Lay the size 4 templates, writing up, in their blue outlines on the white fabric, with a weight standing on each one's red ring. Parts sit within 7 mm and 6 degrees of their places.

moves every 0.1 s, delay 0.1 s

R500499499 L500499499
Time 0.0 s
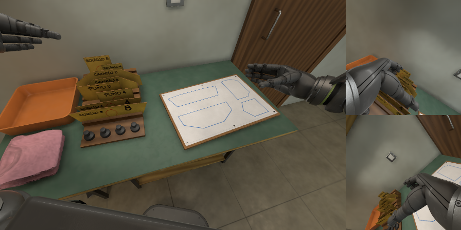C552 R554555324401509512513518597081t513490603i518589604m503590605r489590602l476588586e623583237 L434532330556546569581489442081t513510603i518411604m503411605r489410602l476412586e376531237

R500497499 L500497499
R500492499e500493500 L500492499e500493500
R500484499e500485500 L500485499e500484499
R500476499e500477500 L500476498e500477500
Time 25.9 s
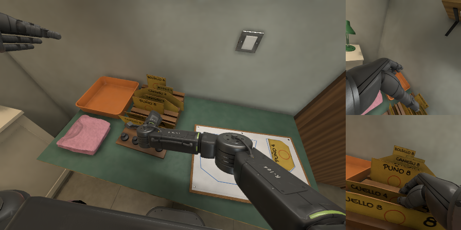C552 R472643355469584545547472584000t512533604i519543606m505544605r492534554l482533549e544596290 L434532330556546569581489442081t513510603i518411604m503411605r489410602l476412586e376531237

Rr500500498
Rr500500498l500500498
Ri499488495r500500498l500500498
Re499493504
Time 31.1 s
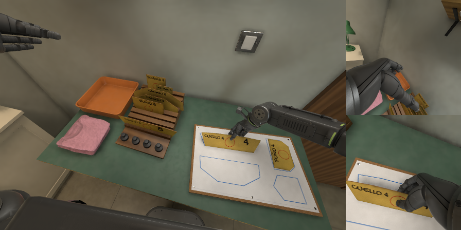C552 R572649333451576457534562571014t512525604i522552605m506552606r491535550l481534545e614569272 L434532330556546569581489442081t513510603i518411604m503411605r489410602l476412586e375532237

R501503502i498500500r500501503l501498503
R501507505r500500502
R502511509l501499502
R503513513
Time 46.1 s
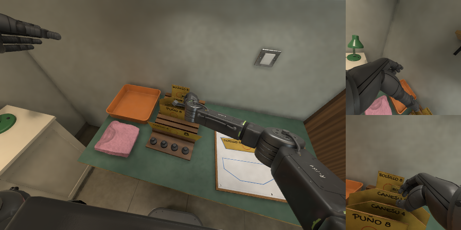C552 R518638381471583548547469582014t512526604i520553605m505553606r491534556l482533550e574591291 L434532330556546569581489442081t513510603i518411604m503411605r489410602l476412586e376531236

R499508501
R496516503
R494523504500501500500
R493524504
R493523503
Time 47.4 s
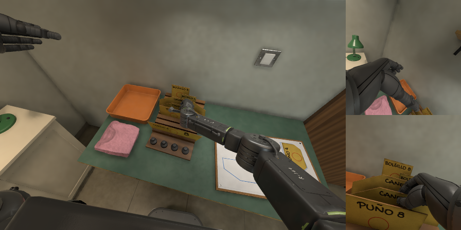C552 R514652384471583548548469582001t513531605i521545606m505544606r491534556l482533550e561596290 L434532330556546569581489442081t513510603i518411604m503411605r489410602l476412586e376531236

Rt502516493i497493496m499493495r500500497l501500498
Rt502516493m499492496
Rt502516494i498493497m499491496l501500498
Rt502515494r500500498l501500498
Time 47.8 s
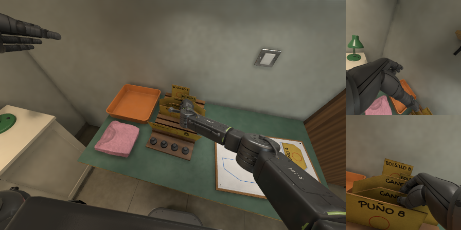C552 R514652384471583548548469582000t512534604i519544605m505544605r491534553l482533548e561596289 L434532330556546569581489442081t513510603i518411604m503411605r489410602l476412586e376531236

Rr500500498
Ri498492497r500500498l500500498
R501496498e502496503
R501492498r500500498l500500498
R501483498
R501472498
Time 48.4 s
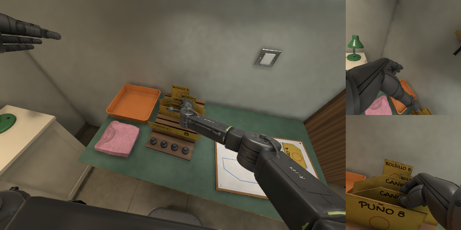C552 R514651384471583548548469582000t512534604i520543605m505544605r492533551l482533545e562595290 L434532330556546569581489442081t513510603i518411604m503411605r489410602l476412586e376531236

R500459497i498493497r500501498l500501498
R500449496t502516493i498492497m499491495e521481508
R500442495500499499500t503518492i498491496m499490494e521476509
R502440494499498496500t503521490i498490495m499489494r500501499l500501499e520472510
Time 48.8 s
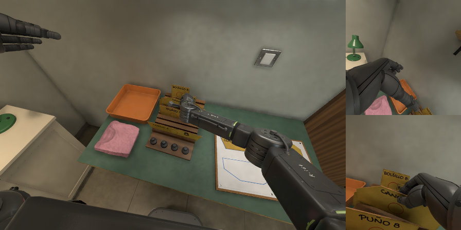C552 R513638383471583548548469582000t513534604i520543605m505543605r492534548l482534543e568591292 L434532330556546569580489442081t513510603i518411604m503411605r489410602l476412586e376531236

R505443492496496491500t503522490i497490495e519468510
R509449488492492484500r500501499e519463511
R515457483488488478500m502490495r500501499
R521466478485485472500
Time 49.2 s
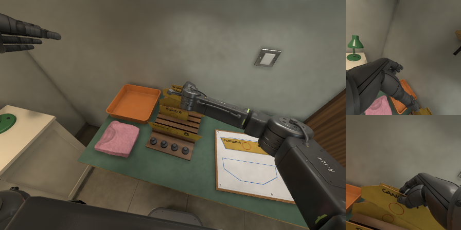C552 R515619381477587544542468585000t512533604i519544605m502541604r492535547l482535542e575581295 L434532330556546569580489442081t513510603i518411604m503411605r489410602l476412586e376531236

R527476473483482470500
R531487469482481469500
R533495467481479470500e523461498
R534501466481478471500t502522490i499488495m503492496e520454498
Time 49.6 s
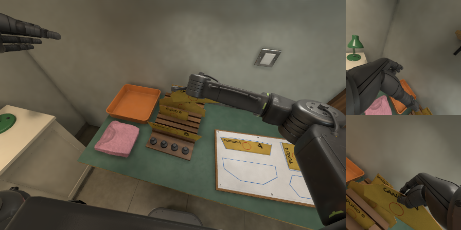C552 R523610372502597525514475596000t512533604i518544605m502541604r492536547l482535542e584568296 L434532330556546569580489442081t513510603i518411604m503411605r489410602l476412586e376531236

R535505466480477472500e518450497
R536509465479476473500e514454495
R536512465479476474500t500522489i497491496m497491494e513464493
R535513465479475475500e511475493
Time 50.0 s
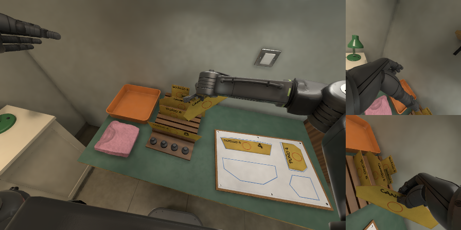C552 R536612360530595508483498598000t513533604i521542605m507542605r492536547l482535542e590553295 L434532330556546569580489442081t513510603i518411604m503411605r489410602l476412586e376531236

R535516465479474477500
R535516465478473479500
R535518465478472480500
R535519465477471482500
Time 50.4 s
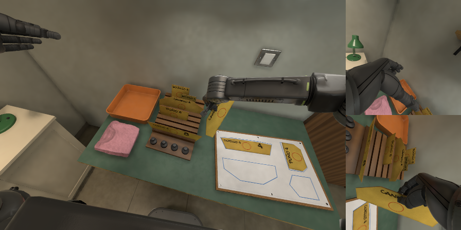C552 R548617347555583499457529586000t512534604i521542605m505543605r492536547l482535542e595546292 L434532330556546569580489442081t513510603i518411604m503411605r489410602l476412586e376532237

R535521465477470483500
R534522465477470485500e512498491
R534522465477469486500e513498490
R534522465477469488500e514503489
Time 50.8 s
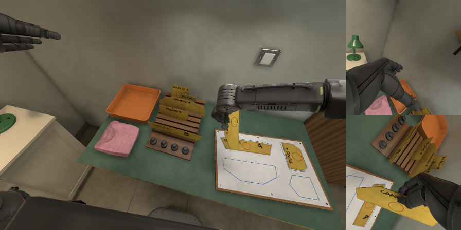C552 R560624336571570502441559555000t512534604i521542605m505543605r492536547l482535542e600546288 L434532330556546569580489442081t513510603i518411604m503411605r489410602l476412586e376532237

R534523465477468489500e515507488
R535525465476468491500t502522490m499489494
R534525466476468493500
R534525466476468495500
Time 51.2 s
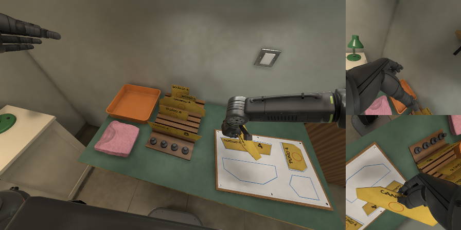C552 R572631324578562513437577512000t512534604i521542605m506543605r492536547l482535542e606547284 L434532330556546569581489442081t513510603i518411604m503411605r489410602l476412586e376532237

R533526467476468496500
R533527467476468498500
R531529469476468499500e512517486
R530531471476468501500
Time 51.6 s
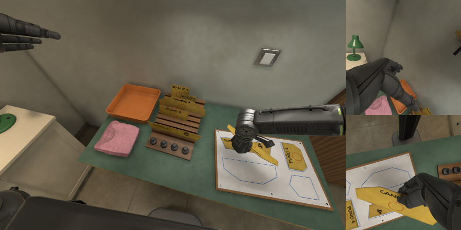C552 R583640313574563524445577466000t513533604i521542605m507543605r492536547l482535542e610550279 L434532330556546569581489442081t513510603i518411604m503411605r489410602l476412586e376532237

R528533474476469503500e509523488
R525534476477470504500e506523491
R520531481480474504500t503522489m497489493e503521494
R515524486485480504500e500515498
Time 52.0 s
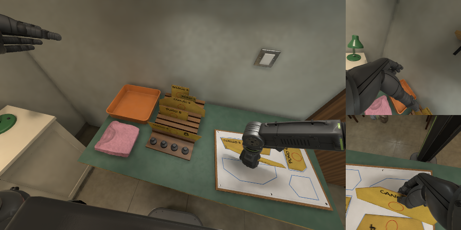C552 R593653304561573530464560429000t513533604i521542605m507543605r492536547l482535542e614557275 L434532330556546569581489442081t513510603i518411604m503411605r489410602l476412586e375532237

R509515491491488503500
R504507495496494501500t502519492i497493497m499491495
Rt502516494i497495498m500492496
hold
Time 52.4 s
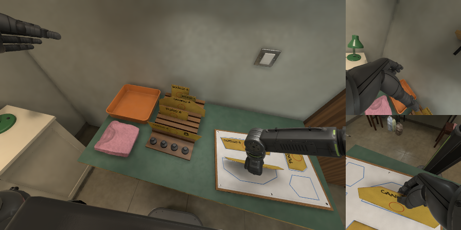C552 R596659301552580530476547415000t513533604i521542605m504543605r492536547l482535542e614561274 L434532330556546569581489442081t513510603i518411604m503411605r489410602l476412586e375532237

R500499499500500500500m502493496
Ri498493497
hold
R500502499501499499500
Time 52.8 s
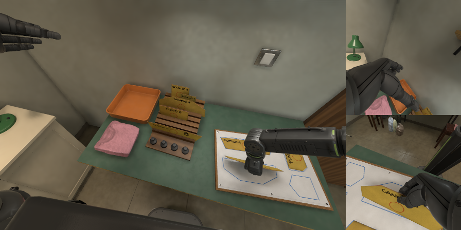C552 R596659301552580530477547415000t513533604i519543605m506543605r492536547l482535542e614561274 L434532330556546569581489442081t513510603i518411604m503411605r489410602l476412586e375532237

R500506498503497497500
R500511497504496496500e498511500
R499514496504495496500e499514498
R499513496503496497500e499513498
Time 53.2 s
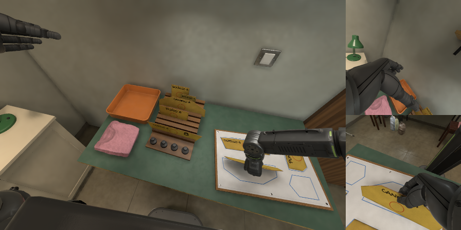C552 R597661301554577533480550416000t513533604i519543605m506543605r492536547l482535542e613562275 L434532330556546569581489442081t513510603i518411604m503411605r489410602l476412586e375532237

R500510497e498509500
R500506499t500508497i499497499m499496498e499505500
Rt499500500i500499500m500499500
Rt500499500i500501500m500501500
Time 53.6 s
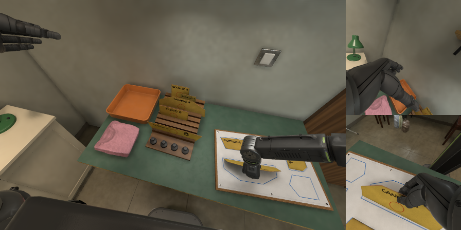C552 R596665300555575537485552416000t513533604i519543605m506543605r492536547l482535542e612566275 L434532330556546569581489442081t513510603i518411604m503411605r489410602l476412586e375532237

Rt500499500i500502500m500502500
Rt500499500i500503500m500503500
Rt500498500i500503500m500503500
Rt500492500i500509500m500509500r500500502l500499503
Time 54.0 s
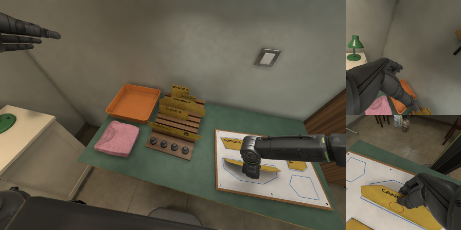C552 R596665300554575537485552416002t513531605i519546605m506545605r492536547l482535542e612566275 L434531330556546569581489442081t513510603i518411604m503411605r489410602l476412586e375532237

Rt500493500m500509500r500499503
Ri500507500r500498506l501498505
Rm499503500r500499505l500499502
Rr500500503
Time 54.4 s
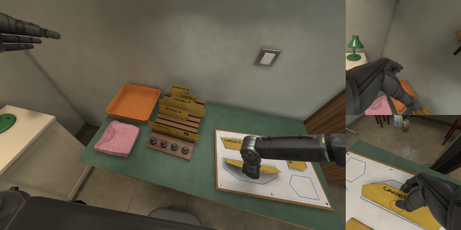C552 R596665300554575537485552416017t513524605i519554605m506554605r492534550l482534546e612566275 L434531330556546569581489442081t513510603i518411604m503411605r489410602l476412586e375532237

Rr500500502l500500501
R500502497r500500502
R499506493
R499513489r500500502l501500501
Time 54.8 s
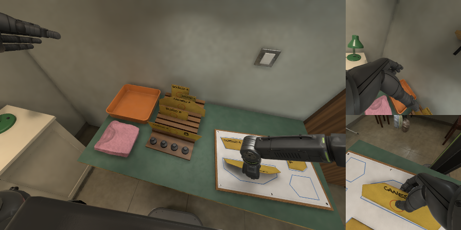C552 R596665300554575537485552416019t513523605i519556606m505555605r492534554l482533547e612566275 L434531330556546569581489442081t513510603i518411604m503411605r489410602l476412586e375532237

R498520485l500500501e500518493
R498524483l500500501e499520493
R497523484l500500502e498521493
R497517484e499513495
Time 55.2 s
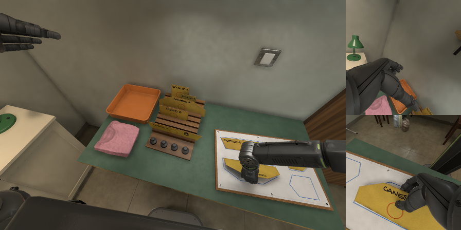C552 R596671296555575537485552416019t513523605i519556606m505555605r492534556l482533549e612572273 L434532330556546569581489442081t513510603i518411604m503411605r489410602l476412586e376532237

R497509483e501507495
R498503483
R498500486
R499500490
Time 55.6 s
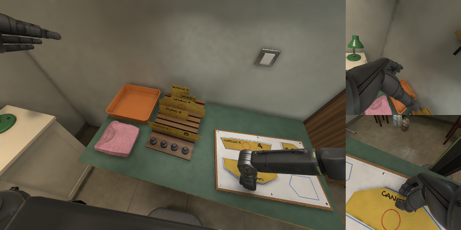C552 R595676291555575537485553416019t513523605i519555606m505555605r492534556l482533550e612575271 L434532330556546569581489442081t513510603i518411604m503411605r489410602l476412586e375532237

R499500494
hold
hold
hold
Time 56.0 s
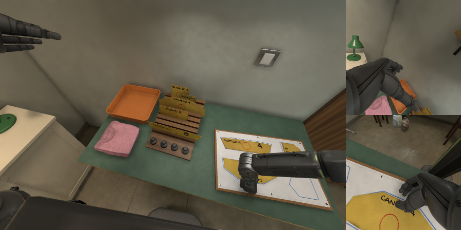C552 R594676288555575537485552416019t513523605i519555606m505555605r492534556l482533550e613575271 L434532330556546569581489442081t513510603i518411604m503411605r489410602l476412586e375532237

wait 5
R499495498
R499489496501501500500
R497479497503504500500
R495472500506508500500t500503500i500497500m500498500
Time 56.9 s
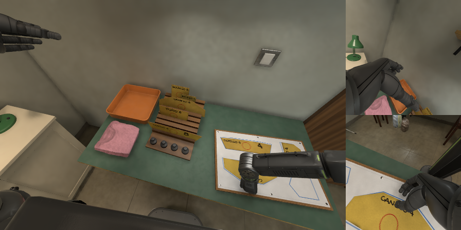C552 R594674287555575537484553417019t513523605i519555606m505555605r492534556l482533550e613575270 L434532330556546569581489442081t513510603i518411604m503411605r489410602l476412586e375532237

R491468508511515500500t500506498i500497499r500500499
R488467516517522500500t500502500i500498500
R484469525521528501500t500505498i500497499m500498499l500500499
R482471531522531502500t501510497i500495499m500495498r500500498l500500498
